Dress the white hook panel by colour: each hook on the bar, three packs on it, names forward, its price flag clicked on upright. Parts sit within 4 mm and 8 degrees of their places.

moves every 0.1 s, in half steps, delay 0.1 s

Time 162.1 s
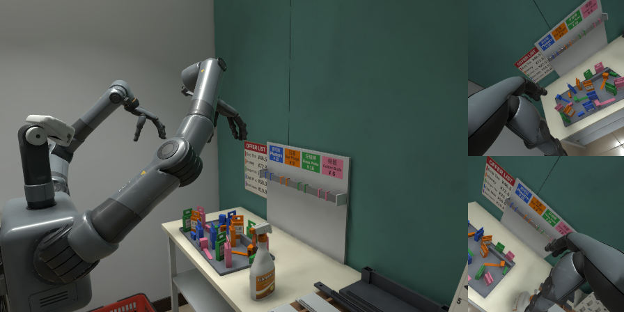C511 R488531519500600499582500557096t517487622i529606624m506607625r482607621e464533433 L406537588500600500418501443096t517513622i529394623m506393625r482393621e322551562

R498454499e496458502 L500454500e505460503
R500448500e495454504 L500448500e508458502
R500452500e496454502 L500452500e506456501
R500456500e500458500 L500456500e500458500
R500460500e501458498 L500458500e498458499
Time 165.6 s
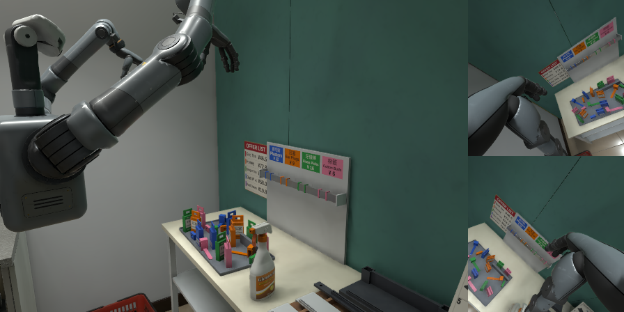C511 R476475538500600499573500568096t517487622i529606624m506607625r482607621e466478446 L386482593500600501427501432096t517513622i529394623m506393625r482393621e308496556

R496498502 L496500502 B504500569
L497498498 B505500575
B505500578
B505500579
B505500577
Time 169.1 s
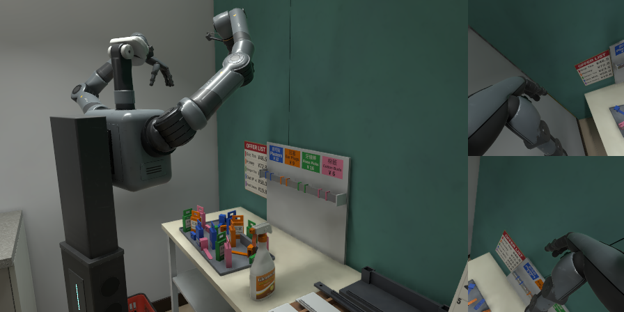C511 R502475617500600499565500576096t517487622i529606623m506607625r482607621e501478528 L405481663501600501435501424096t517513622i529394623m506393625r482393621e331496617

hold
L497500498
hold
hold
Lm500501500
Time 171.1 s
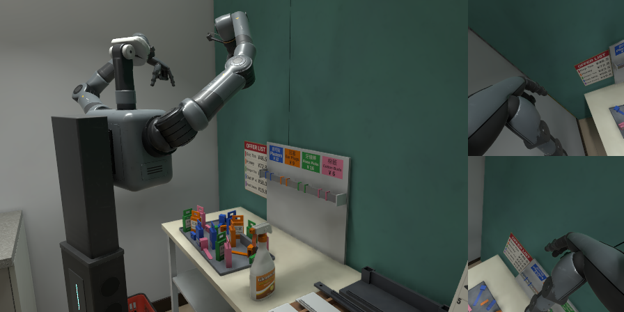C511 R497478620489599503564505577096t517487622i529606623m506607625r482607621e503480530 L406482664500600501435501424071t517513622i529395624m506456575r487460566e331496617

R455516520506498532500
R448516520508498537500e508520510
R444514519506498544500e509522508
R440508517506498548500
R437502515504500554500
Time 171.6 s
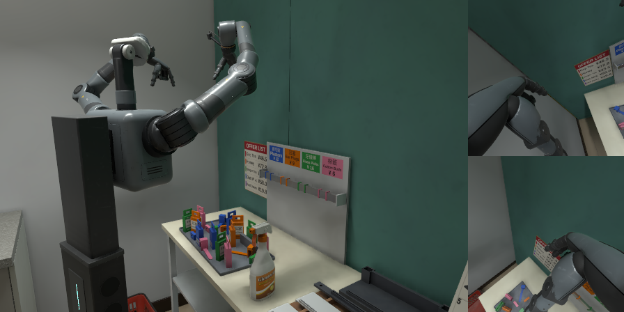C511 R481481626454588508558523579096t517487622i529606623m506607625r482607621e505486533 L406482664500600501435501424071t517513622i529395624m506456575r487460566e331496617

R433496513502502562500
R434488509500502568500e515542514
R439478505495504574500e515544509
R446468500489504580500e512548515
R454458495485504587500e513556513
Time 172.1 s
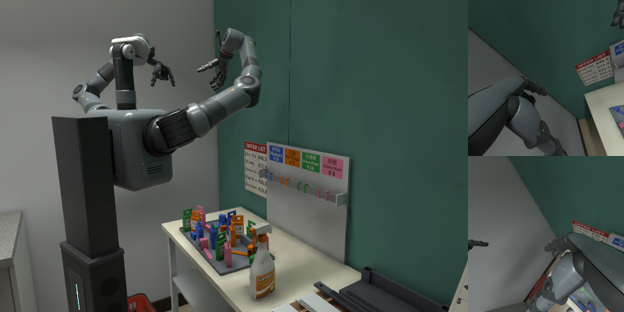C511 R462475628410543508534556575096t517487622i529606623m506607625r482607621e508498537 L406482664500600501435501424071t517513622i529395624m506456575r487460566e331495617

R467448492477504591500e513560510
R486440489469502596500e512564507
R504436486463498599500e510568506
R522436483455494601500e510570504
R541438483447488601500e508566502
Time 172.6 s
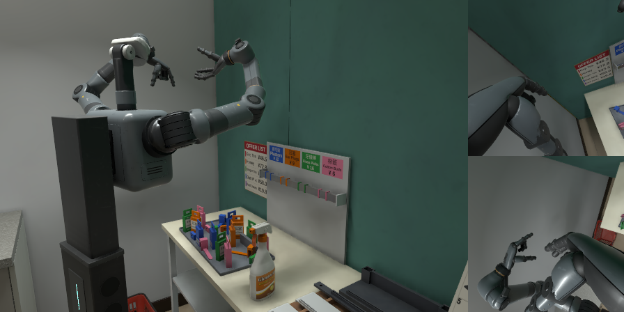C511 R460456625409459510470580552096t517487622i529606623m506607625r482607621e511514539 L406482664500600501435501424071t517513622i529395624m506456575r487460566e331496617

R558446482443480601500e507570500
R573456484441472600500
R587468485437464600500
R597480487433454598500
R603494488434446596500
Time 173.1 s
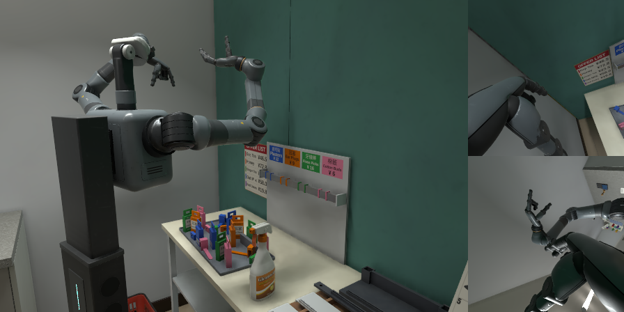C511 R482443622468412536406532494096t517487622i529606623m506607625r482607621e511533539 L406482664500600501435501424071t517513622i529395624m506456575r487460566e331496617

R609508487437436595500e496570484
R613524487441426597500
R613538487444418595500
R611552488452410595500
R610564485458402596500
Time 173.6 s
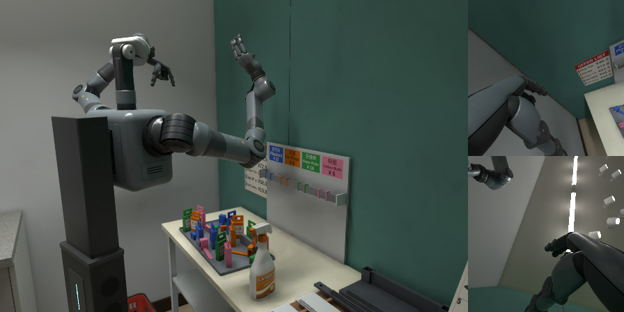C511 R513451620498433574447438442096t517487622i529606623m506607625r482607621e509552533 L406482663500600501435501424071t517513622i529395624m506456575r487460566e331496617

R609576480466398599500
R610586473473394601500
R615596465477394603500
R616602456477404599500
R602592448474430578500
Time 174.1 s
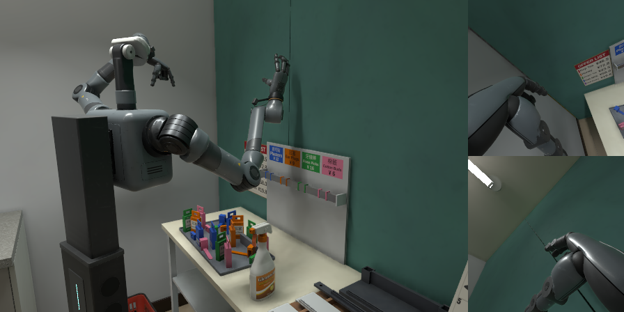C511 R543475613476444579568432472096t517487622i529606623m506607625r482607621e503572521 L406482664500600501435501424071t517513622i529395624m506456575r487460566e331496617

R580572441465464546500
R567560440452490517500e499528441
R565560439445506497500r499511497e507516443
R566558435440518480500r499514497e510508445
R564558426436524470500r498516496e513500447
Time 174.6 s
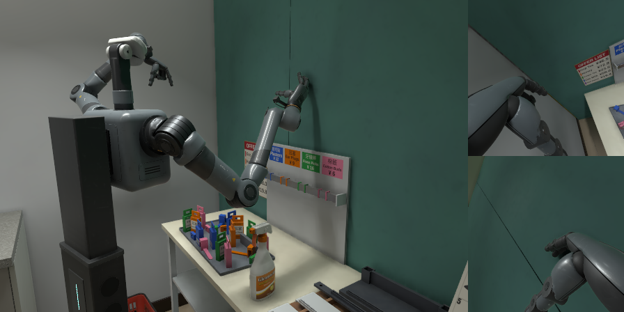C511 R557491597474477594578438507096t517487622i529606623m506607625r483593624e504579505 L404481663501600501435501424071t517513622i529395624m506456575r487460566e331496617

R558560416435526465500r498518496e514496446
R549562404433524464500r498521495e516494444 L512500500
R542564392431522463500r498522493e514492443
R534572383429520463500r498520492e509492440 L506500501
R526584368427516467500e502494431
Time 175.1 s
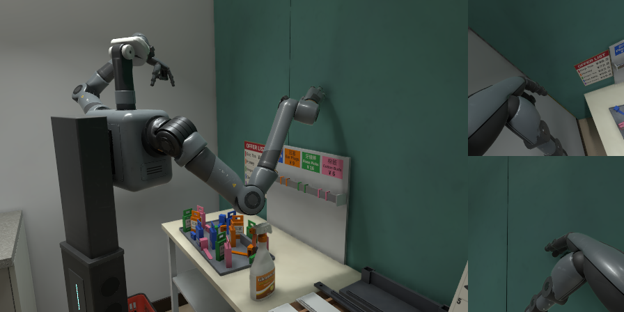C511 R569512567500547588558428538096t517487622i529606623m506607625r481618617e506578490 L407482664500600501435501424071t517513622i529395624m506456575r487460566e331496617

R519608345422514471500r500498501e488500416
R515626341427514481500r501489505e472508403
R516632359442512495500r501488505e458512404
R517628384457510504500e451510411
R516622402468510506500e447506418
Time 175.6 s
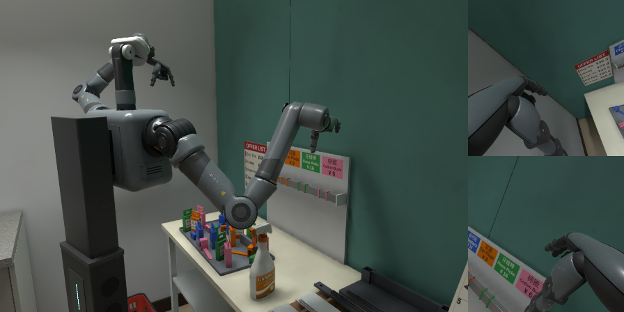C511 R574543532513583555557449564096t517487622i529606623m506607625r482608621e497581466 L406481663500600501435501424071t517513622i529395624m506456575r487460566e331496617

R509612409474510508500e444504423
R501604409476510509500e442498430
R495594408478510510500e445492433
R491586408480508509500e444488438
R488578408481508507500e447484442
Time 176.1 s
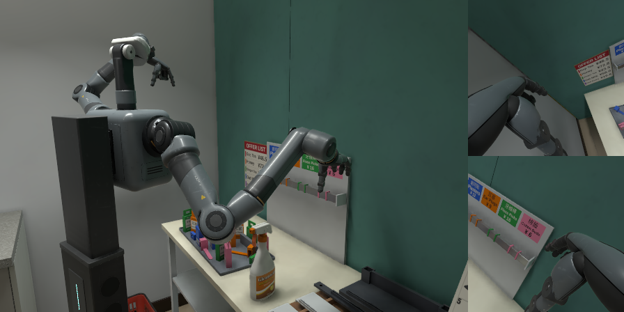C511 R574571507510593535566467567096t517487622i529606623m506607625r482607621e482580448 L406482663500600501435501424071t517513622i529395624m506456575r487460566e331496617

R486572412481508507500e448480447
R482564414481508507500e450478451
R479554419481508507500e454476456
R477548423482506506500e457476460
R478540425485506505500e459474463
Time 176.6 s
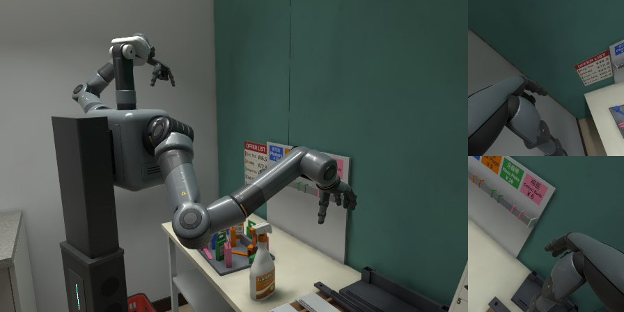C511 R569588484506598519573483567096t517487622i529606623m506607625r482607621e469575435 L406482664500600501435501424071t517513622i529395624m506456575r487460566e331496617

R478536428485506505500e463474468
R479530435485504505500e467474473
R479526443488504504500e471476475
R480520448489504503500e473476479
R482516454491504504500e478478482
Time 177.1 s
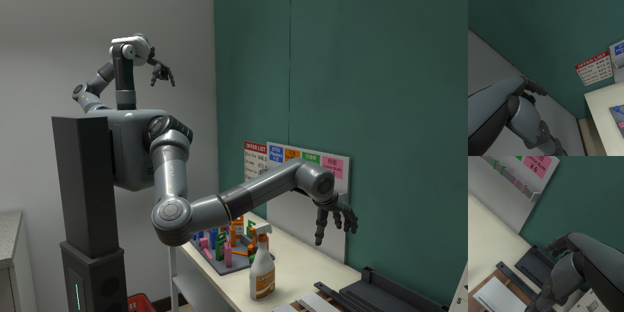C511 R564596466503600507576493564096t517487622i529606623m506607625r482607621e460568427 L406482664500600501435501424071t517513622i529395624m506456575r487460566e331496617

R483512459491502504500e482480484
R486510466492502502500e484484488
R489508472495502501500e487486490
R492506479496500502500
R495504485496500502500
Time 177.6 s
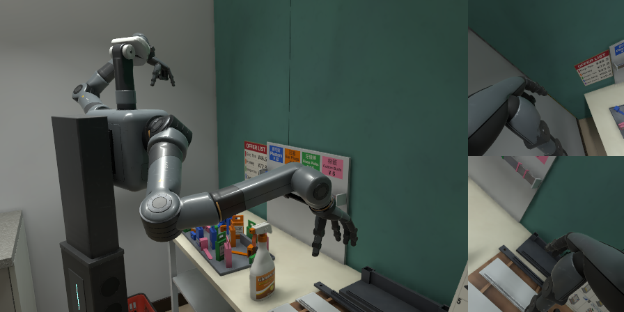C511 R560599457500600501577499564096t517487622i529606623m506607625r482607621e456564424 L406482663500600501435501424071t517513622i529395624m506456575r487460566e331496617

R497502493
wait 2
R500500500
Rm500498500
Rm500481499r501489501
Rm500456486r504458495
